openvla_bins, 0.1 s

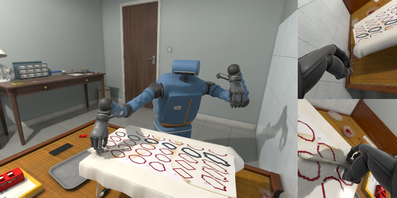R -225 244 794, -1 96 28, -20 28 -94, 9, tips 17 28 108, 25 64 109, 6 44 75, -13 40 67. L 496 33 968, -1 96 28, 9 -28 96, 15, tips 17 -31 123, 25 -62 124, 6 -63 124, -14 -63 121. Camera 732, 1 -96 -28

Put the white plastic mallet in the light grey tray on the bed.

128 131 129 128 128 128 24 128 128 128 128 128 128 128 128 128 128 128 128 128 128 128 128 128 128 41 128 128 128 128 128 128 128 128 128 128 128 128
